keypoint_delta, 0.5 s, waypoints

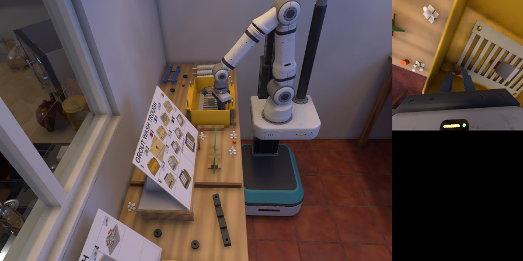R 63 885 1118, 0 100 0, -44 0 90, 24. Base. Camera 964, -5 67 74, 100 8 0

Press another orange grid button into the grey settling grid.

R520423439512500501491500500 B500500500
